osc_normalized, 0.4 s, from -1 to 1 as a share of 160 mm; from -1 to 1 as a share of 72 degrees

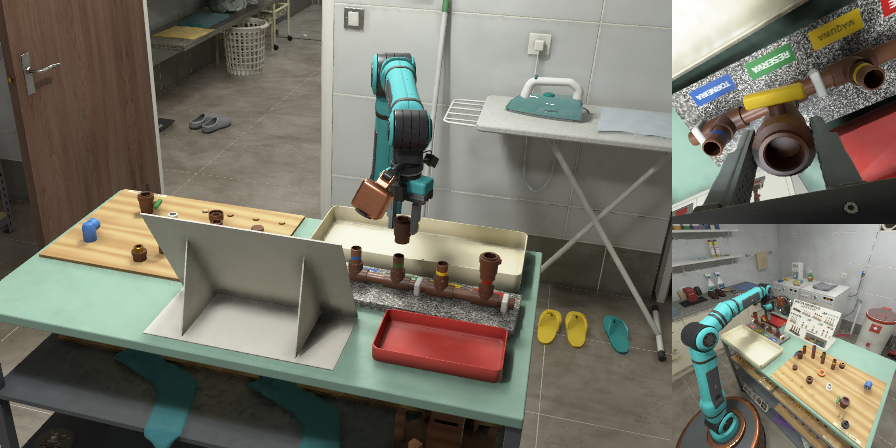R 522 484 1041, 0 0 -100, -27 96 0, 43. Base. Camera 1664 1472 1811, -61 -65 -46, -73 68 2

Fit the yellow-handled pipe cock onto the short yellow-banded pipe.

[-0.157, 0.398, -0.061, -0.003, -0.002, 0.112, 0.39, 0.000, 0.000, 0.000]
